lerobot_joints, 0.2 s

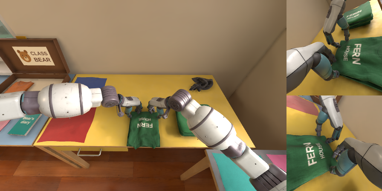R joints 47 35 -39 113 39 -68 5, 633 -77 771, 0 0 -100, 75 67 0, 37, tips 21 29 153, 30 87 155, 6 87 155. L joints 93 47 -98 110 53 -38 24, 636 61 771, -1 0 -100, -62 78 0, 37, tips 21 -29 154, 30 -87 155, 6 -87 155. Torso joints 466. Base. Head 0 48. Camera 202 0 1423, 67 0 -74, 0 -100 0
{"right_j1.pos": 46.6, "right_j2.pos": 34.6, "right_j3.pos": -38.7, "right_j4.pos": 112.9, "right_j5.pos": 39.2, "right_j6.pos": -68.4, "right_j7.pos": 4.5, "right_grip.pos": 31, "right_thumb_x.pos": 21.1, "right_thumb_y.pos": 29.4, "right_thumb_z.pos": 153.2, "right_index_x.pos": 29.8, "right_index_y.pos": 86.9, "right_index_z.pos": 155.1, "right_middle_x.pos": 5.6, "right_middle_y.pos": 86.8, "right_middle_z.pos": 154.9, "left_j1.pos": 93.1, "left_j2.pos": 47.1, "left_j3.pos": -98.3, "left_j4.pos": 109.8, "left_j5.pos": 52.5, "left_j6.pos": -38.0, "left_j7.pos": 24.4, "left_grip.pos": 31, "left_thumb_x.pos": 21.3, "left_thumb_y.pos": -29.1, "left_thumb_z.pos": 153.6, "left_index_x.pos": 29.7, "left_index_y.pos": -86.8, "left_index_z.pos": 154.6, "left_middle_x.pos": 5.9, "left_middle_y.pos": -86.7, "left_middle_z.pos": 154.8, "t1.pos": 465.7, "forward.pos": 0.0, "left.pos": 0.0, "turn_left.pos": 0.0, "pan.pos": 0.1, "tilt.pos": 48.0}

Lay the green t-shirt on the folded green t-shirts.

{"right_j1.pos": 46.1, "right_j2.pos": 34.5, "right_j3.pos": -38.9, "right_j4.pos": 112.3, "right_j5.pos": 38.8, "right_j6.pos": -67.5, "right_j7.pos": 4.2, "right_grip.pos": 31, "right_thumb_x.pos": 20.9, "right_thumb_y.pos": 28.8, "right_thumb_z.pos": 153.4, "right_index_x.pos": 29.8, "right_index_y.pos": 86.9, "right_index_z.pos": 154.1, "right_middle_x.pos": 5.6, "right_middle_y.pos": 86.7, "right_middle_z.pos": 155.0, "left_j1.pos": 92.7, "left_j2.pos": 46.7, "left_j3.pos": -98.8, "left_j4.pos": 109.2, "left_j5.pos": 51.7, "left_j6.pos": -37.4, "left_j7.pos": 24.9, "left_grip.pos": 31, "left_thumb_x.pos": 21.2, "left_thumb_y.pos": -29.1, "left_thumb_z.pos": 153.6, "left_index_x.pos": 29.7, "left_index_y.pos": -87.0, "left_index_z.pos": 154.6, "left_middle_x.pos": 5.9, "left_middle_y.pos": -86.9, "left_middle_z.pos": 154.8, "t1.pos": 465.9, "forward.pos": 0.1, "left.pos": 0.0, "turn_left.pos": 0.0, "pan.pos": 0.2, "tilt.pos": 48.0}
